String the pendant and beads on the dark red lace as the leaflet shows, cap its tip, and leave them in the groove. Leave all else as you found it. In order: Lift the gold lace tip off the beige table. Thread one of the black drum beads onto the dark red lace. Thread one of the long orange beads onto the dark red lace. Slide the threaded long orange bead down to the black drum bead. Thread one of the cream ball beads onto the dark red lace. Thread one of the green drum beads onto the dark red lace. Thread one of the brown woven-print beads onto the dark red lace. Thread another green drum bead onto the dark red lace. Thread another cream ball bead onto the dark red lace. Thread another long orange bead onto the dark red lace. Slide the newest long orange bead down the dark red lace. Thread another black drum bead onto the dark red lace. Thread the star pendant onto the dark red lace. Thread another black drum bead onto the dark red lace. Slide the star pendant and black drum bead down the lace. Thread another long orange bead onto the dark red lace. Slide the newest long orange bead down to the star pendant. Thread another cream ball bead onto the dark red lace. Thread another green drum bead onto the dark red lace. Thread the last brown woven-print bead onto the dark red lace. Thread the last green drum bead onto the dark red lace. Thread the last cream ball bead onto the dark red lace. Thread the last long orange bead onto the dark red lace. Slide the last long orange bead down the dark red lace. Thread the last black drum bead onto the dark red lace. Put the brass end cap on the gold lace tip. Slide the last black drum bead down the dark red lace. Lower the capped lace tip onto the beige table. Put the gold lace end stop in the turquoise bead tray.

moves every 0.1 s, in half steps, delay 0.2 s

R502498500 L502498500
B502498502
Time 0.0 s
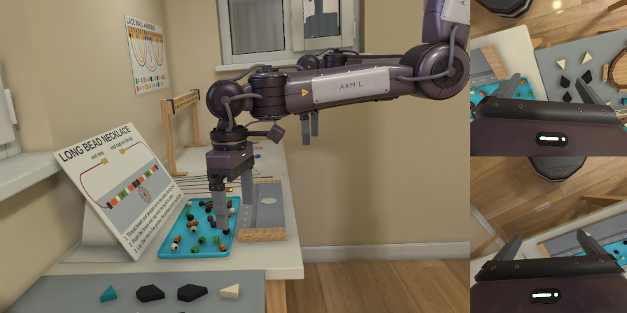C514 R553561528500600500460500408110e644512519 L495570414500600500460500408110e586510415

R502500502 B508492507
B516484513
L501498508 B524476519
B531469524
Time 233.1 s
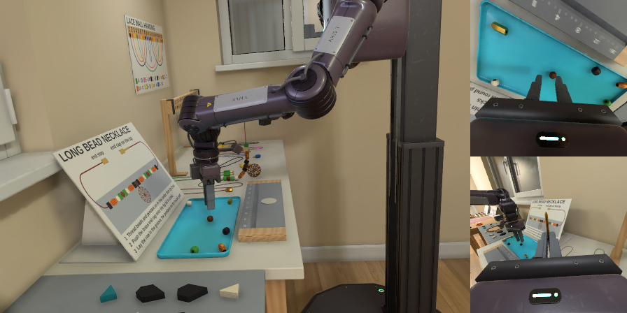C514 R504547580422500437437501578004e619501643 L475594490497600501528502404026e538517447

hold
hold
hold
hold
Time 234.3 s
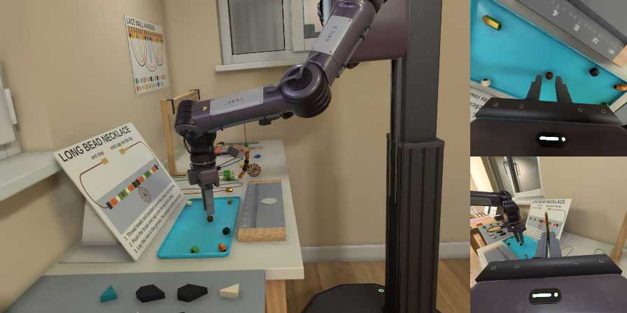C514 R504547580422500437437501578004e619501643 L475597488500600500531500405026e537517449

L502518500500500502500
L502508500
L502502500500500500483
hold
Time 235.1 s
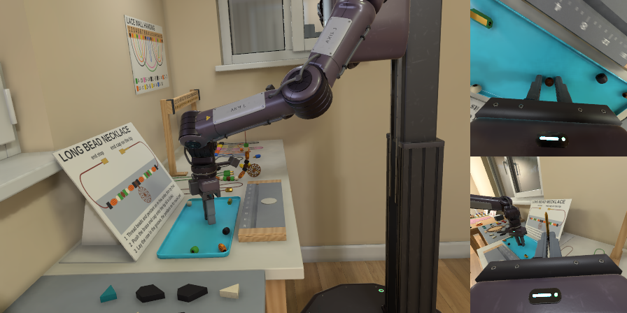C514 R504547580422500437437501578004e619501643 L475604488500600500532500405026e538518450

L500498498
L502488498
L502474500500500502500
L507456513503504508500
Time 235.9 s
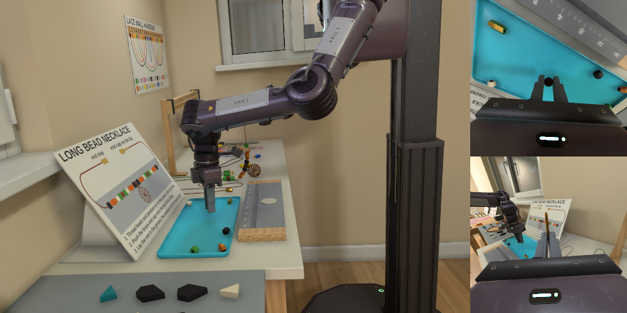C514 R504547580422500437437501578004e619501643 L476595492494600503529504404016e541518446

L533432593512526545500e543492446
L533432593514526545500
L533434589514526545500
L532436583512526543500
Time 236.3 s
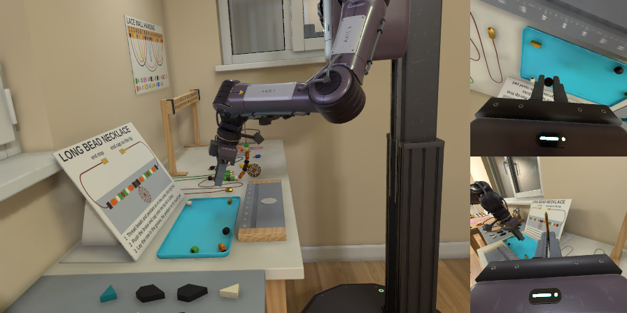C514 R504547580422500437437501578004e619501643 L482581510466593514508517402016e551519436

L530438579512524541500
L530440577514522539500
L529440576512522539500
L529440576510522539500e457496528
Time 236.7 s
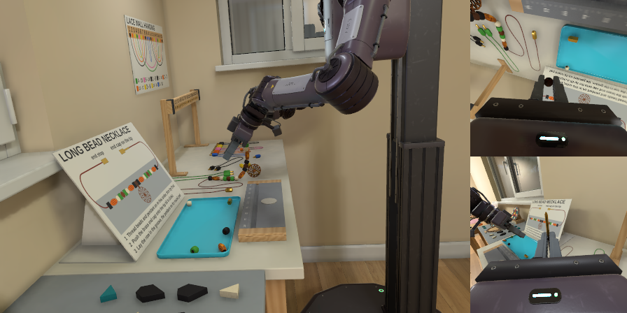C514 R504547580422500437437501578004e619501643 L489567529443576531482525405016e551513428

L532436581512524543500e460510544
L537428589513526547500
L541422592513526549500
L543422594515526549500
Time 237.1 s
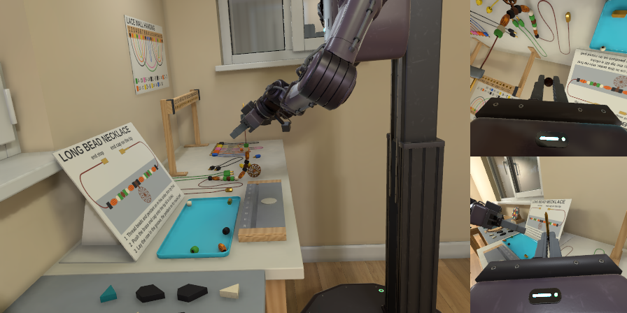C514 R504547580422500437437501578004e619501643 L496553547431553549457524413016e543512434

L539428589515524547500e484520560
L534436583512524543500e479510556
L515454571509520535500e478504544
L495476557509516527500e477498536
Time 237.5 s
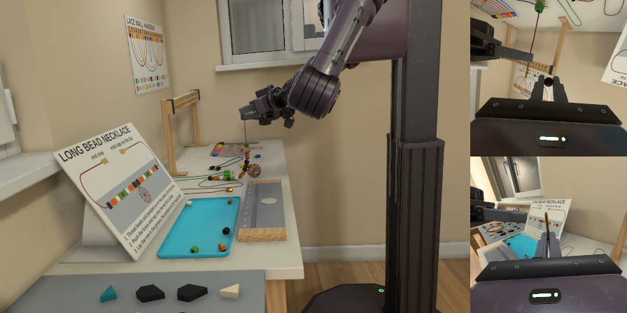C514 R504547580422500437437501578004e619501643 L505537568428521567434513426016e540518447

L486490542506512518500
L486498523503508510500
L493498511503504506500
hold
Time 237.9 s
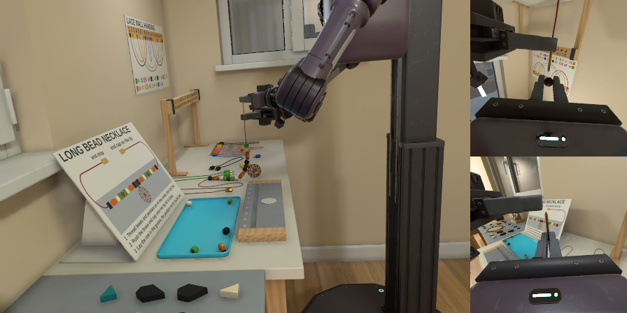C514 R504547580422500437437501578004e619501643 L505530581435502576424502435016e535519456

L502498498
hold
hold
L502504498
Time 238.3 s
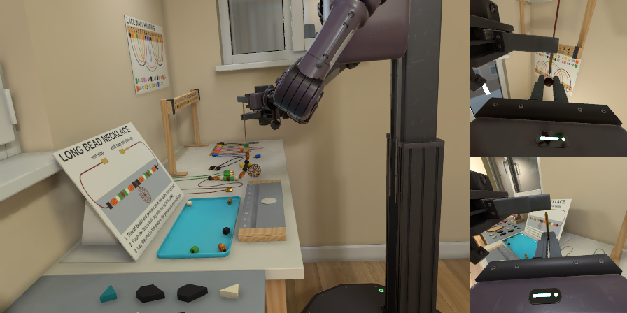C514 R504547580422500437437501578004e619501643 L504530583436500577423501436016e534518457

L504510498
L504516498
L502518498
L502514498
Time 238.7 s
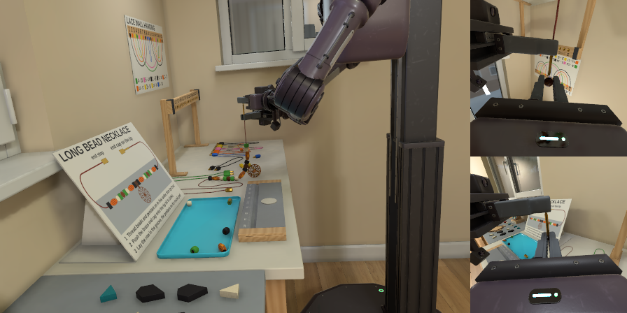C514 R504547580422500437437501578004e619501643 L504531583436500577423501436016e535519457

L502512498
L502508496
hold
hold
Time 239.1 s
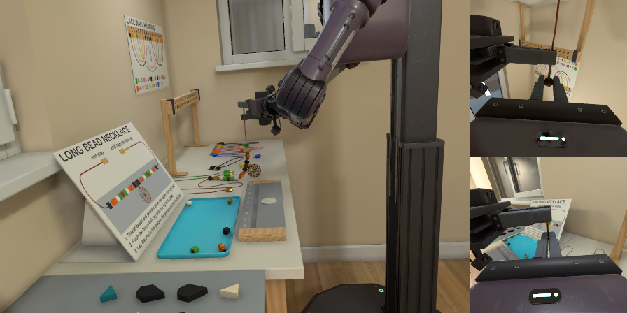C514 R504547580422500437437501578004e619501643 L504535583436500577423500436016e536520458

hold
L502498498500500500510
L502500498500500500506
hold
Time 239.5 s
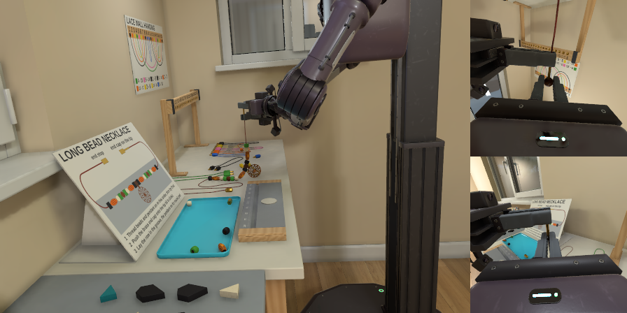C514 R504547580422500437437501578004e619501643 L504536583436500577423501436016e536520457

hold
hold
hold
hold
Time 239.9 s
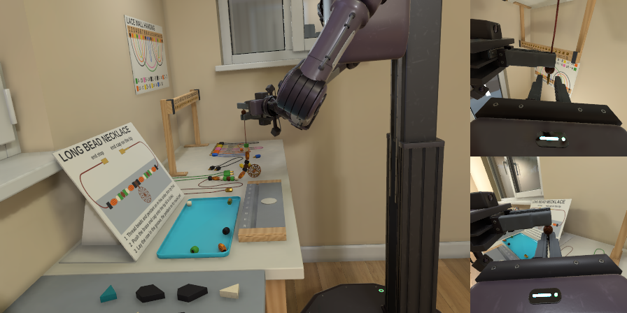C514 R504547580422500437437501578004e619501643 L504536583436500577423501436022e536520457

hold
L509498491500498498500
L516498478501494494500
L520502462501490488500
L519510446502484482500e522506476
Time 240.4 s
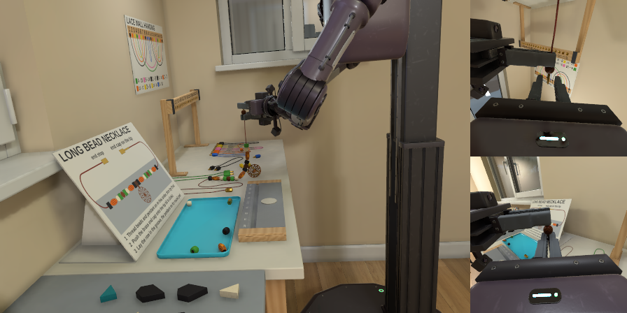C514 R504547580422500437437501578004e619501643 L504536582436500577423501436022e537520457

L501522426503478474500e525504467
L479534410503474468500e526500455
L466544397502470464500e525494447
L461548389504466461500e525486445
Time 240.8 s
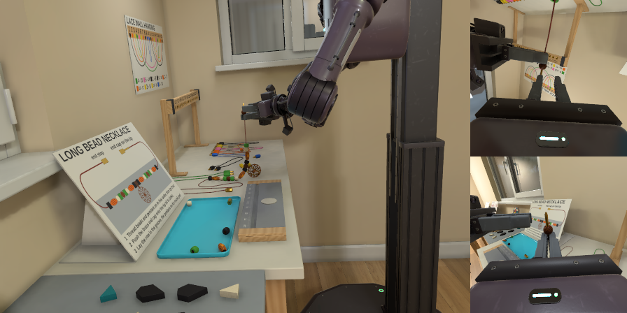C514 R504547580422500437437501578004e619501643 L507539571428509569433513427022e542521451

L461550385504464459500e523478444
L463552383504464457500e518472440
L463552385504466457500e514464438
L465552385504466459500e514456436
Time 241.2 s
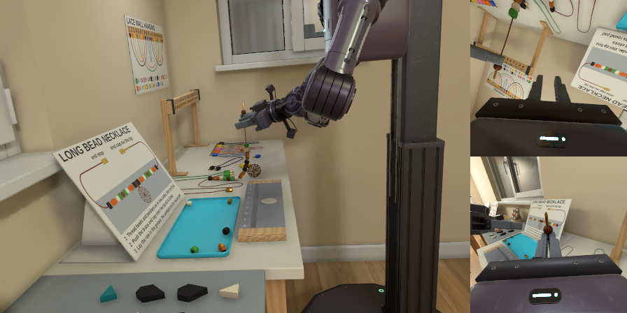C514 R504547580422500437437501578004e619501643 L498549547419531550459531414022e547518438

L465552385504464459500e516448436
L467550387504466457500
L470546394504468459500
L475542404502470464500
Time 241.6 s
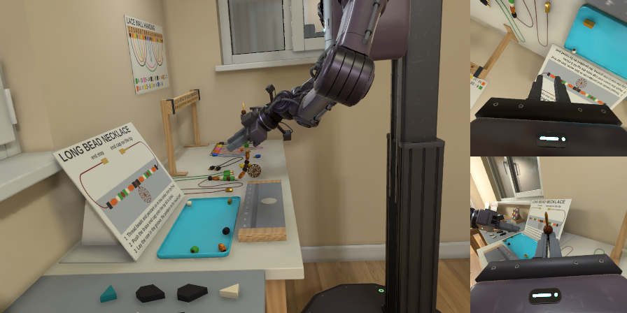C514 R504547580422500437437501578004e619501643 L490561522422556530495542409022e551509424

L479542408503472466500
L479542410503474466500
L479542408502472464500e498498498
L476544400504468461500e485504508
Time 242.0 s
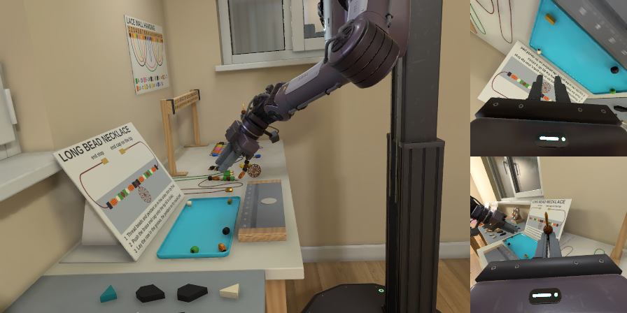C514 R504547580422500437437501578004e619501643 L483571499436575514528540413022e556500415

L473548392504466457500e477510514
L475550390504466455500
L475546392504466457500
L478540402504470461500
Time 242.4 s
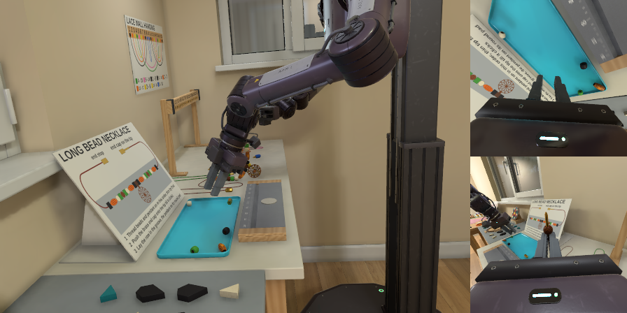C514 R504547580422500437437501578004e619501643 L477581477458591504558530424022e554501416

L482536413503472466500
L488528435501478472500
L491518453500484480500
L493512465501488486500
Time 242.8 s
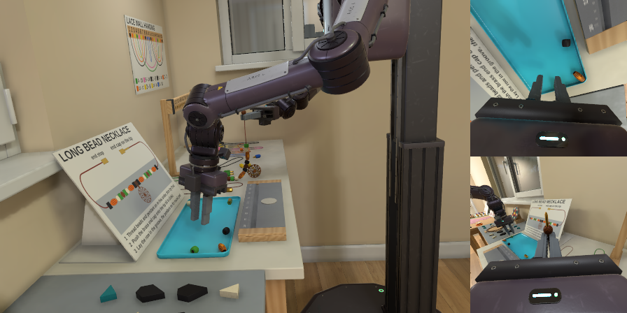C514 R504547580422501437437501578004e619501643 L471591455486599500581511442022e546504423

L495510472501492490500
L498506482499496494500
hold
hold
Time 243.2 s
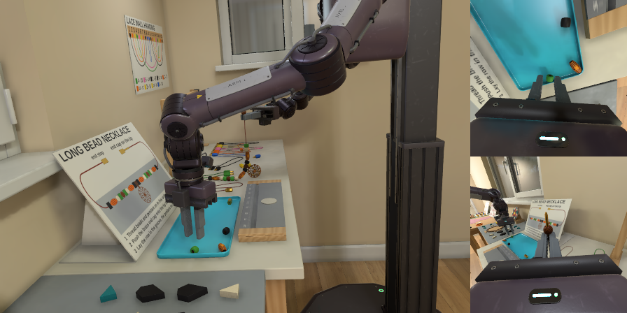C514 R504547580422500437437501578004e619501643 L469595446499600501587501451022e539504428

hold
hold
hold
L502498502
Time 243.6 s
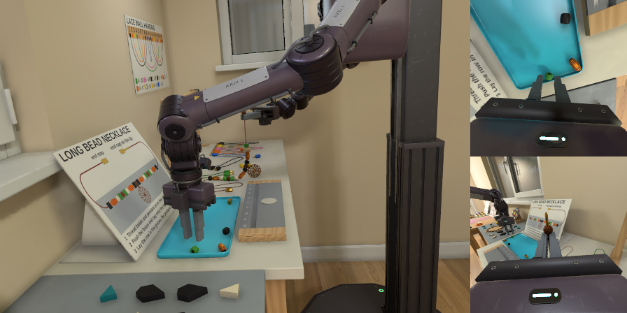C514 R504547580422500437437501578004e619501643 L469595446500600500587500451022e538504429

hold
hold
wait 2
L502508500500502500500
L502520500500504500500
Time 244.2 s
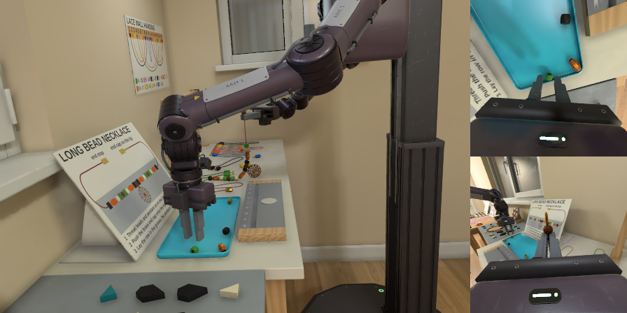C514 R504547580422500437437501578004e619501643 L469595446500600500587500451022e538504429

L502528500500504500500
L502528500
L498518502
L495508507
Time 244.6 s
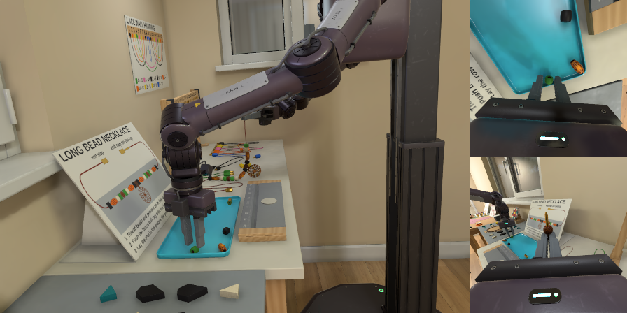C514 R504547580422500437437501578004e619501643 L469600446500600500586500449022e537505430

L494508505
L500512500
hold
L504502500500500500487
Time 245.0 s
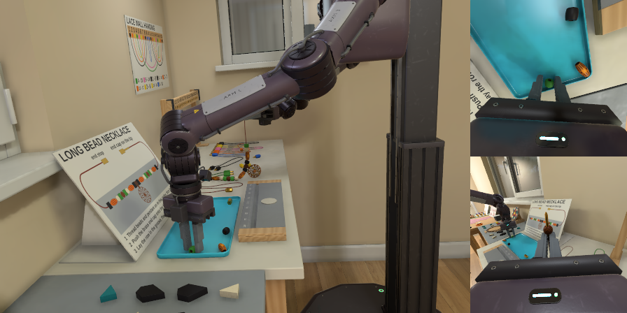C514 R504547580422500437437501578004e619501643 L468603446500600500586500449022e536506433

L502498500
hold
hold
hold
hold
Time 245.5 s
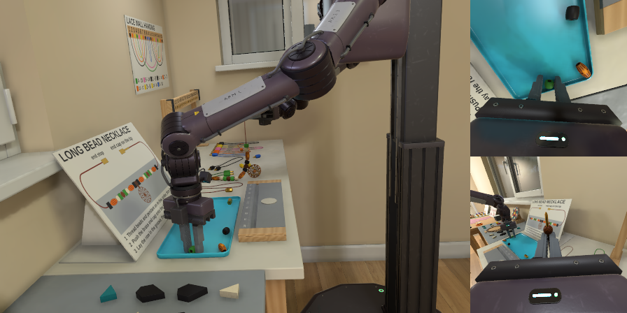C514 R504547580422500437437501578004e619501643 L468604446500600500586500449022e536506433

hold
L502488500
L502474504500502502500
L508458515499506506500
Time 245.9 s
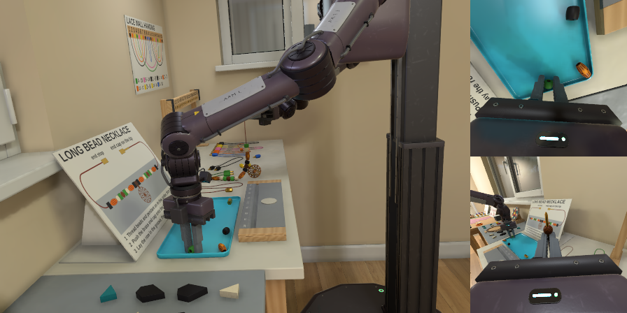C514 R504547580422500437437501578004e619501643 L468604446500600500586500449017e536506434

L513448533499510512500
L518448559498518524500e544490456
L524452582497526532500e550488453
L530450602498532538500
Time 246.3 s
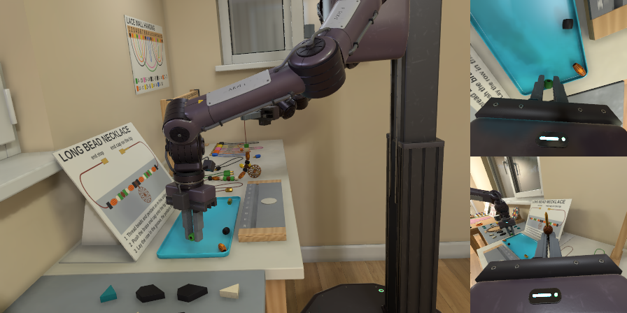C514 R504547580422500437437501578004e619501643 L469595450495600500584504445017e540505428

L531446614498536540500
L532444618498536542500
L531444616498536544500
L533446609498534542500e519488484
